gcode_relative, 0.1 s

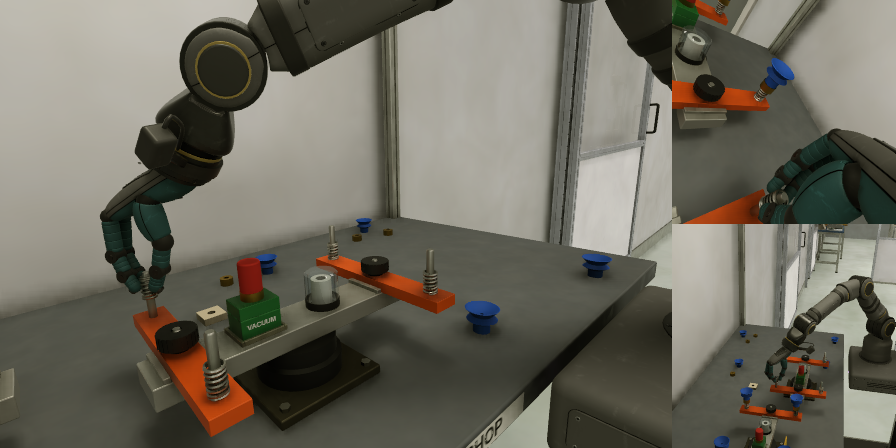R 449 432 117, -3 4 -100, 86 51 0, 9, tips 13 28 104, 18 49 105, 3 49 105. Base. Camera 58 506 247, 76 -61 -23, -63 -77 -6

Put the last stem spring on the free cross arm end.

G91 G1 X0.7 Y-0.1 Z-3.4 A0.0 B0.0 C0.0 S0.0
